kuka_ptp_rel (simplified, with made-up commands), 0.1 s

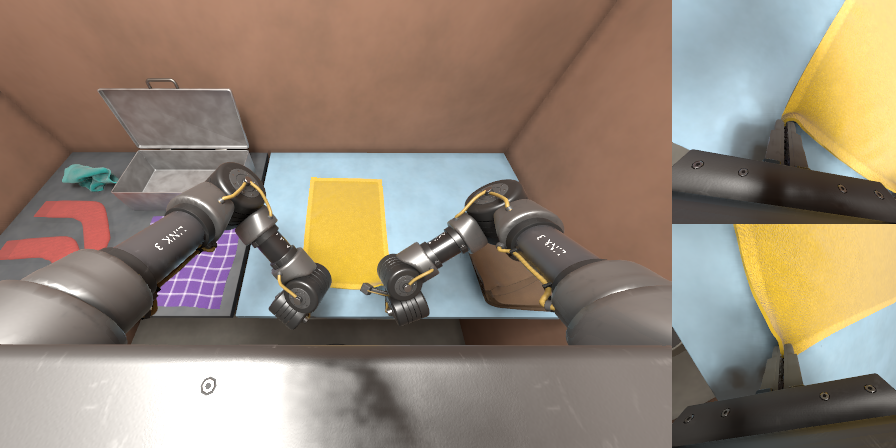R joints 63 13 -129 114 -72 -72 -70, 369 -159 877, 52 0 -86, 86 1 52, 3. L joints 68 -6 -139 110 -74 -60 -118, 356 100 875, 48 0 -88, 32 -93 17, 3. Torso joints 927. Base. Head 0 57. Camera 120 0 1610, 54 0 -84, 0 -100 0

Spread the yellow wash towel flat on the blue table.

R: GRIP(24.8)
L: GRIP(24.9)
